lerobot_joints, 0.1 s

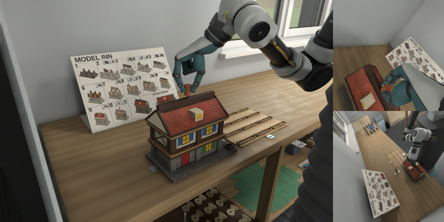R joints -10 24 136 -4 -96 49, 347 -347 217, 5 1 -100, 77 -63 3, 10, tips 15 31 124, 25 56 126, 6 58 125, -10 41 57, -22 41 52. Torso joints 463. Base. Camera 538 207 400, -21 -89 -40, -97 24 -2
{"j1.pos": -10.3, "j2.pos": 23.5, "j3.pos": 135.8, "j4.pos": -4.5, "j5.pos": -96.3, "j6.pos": 48.8, "grip.pos": 11, "thumb_x.pos": 15.1, "thumb_y.pos": 31.5, "thumb_z.pos": 124.0, "index_x.pos": 24.6, "index_y.pos": 56.2, "index_z.pos": 125.7, "middle_x.pos": 6.3, "middle_y.pos": 57.7, "middle_z.pos": 125.1, "ring_x.pos": -10.3, "ring_y.pos": 41.5, "ring_z.pos": 56.9, "little_x.pos": -21.8, "little_y.pos": 41.1, "little_z.pos": 52.1, "t1.pos": 462.7, "forward.pos": 0.0, "left.pos": 0.0, "turn_left.pos": 0.0}

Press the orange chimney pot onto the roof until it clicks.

{"j1.pos": -10.7, "j2.pos": 22.7, "j3.pos": 135.2, "j4.pos": -5.3, "j5.pos": -95.4, "j6.pos": 48.3, "grip.pos": 0, "thumb_x.pos": 16.1, "thumb_y.pos": 38.9, "thumb_z.pos": 122.2, "index_x.pos": 23.3, "index_y.pos": 51.2, "index_z.pos": 124.1, "middle_x.pos": 6.0, "middle_y.pos": 55.0, "middle_z.pos": 123.9, "ring_x.pos": -10.5, "ring_y.pos": 41.7, "ring_z.pos": 56.5, "little_x.pos": -21.4, "little_y.pos": 41.1, "little_z.pos": 52.1, "t1.pos": 462.7, "forward.pos": 0.0, "left.pos": 0.0, "turn_left.pos": 0.0}
